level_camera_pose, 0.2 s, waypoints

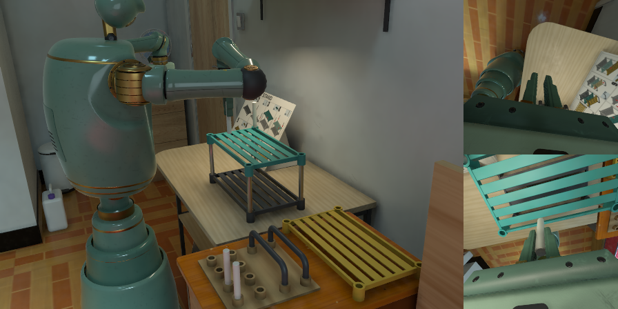R -30 400 1475, 0 100 -2, 39 -2 -92, 15. L -315 403 1875, 1 100 0, 92 -1 39, 14. Base. Camera 714, -2 35 94, 100 5 0
R493600619500600498539498408015 L421601719501600500592499539014 B500500500

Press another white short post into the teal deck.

R486601631499600499539499408000
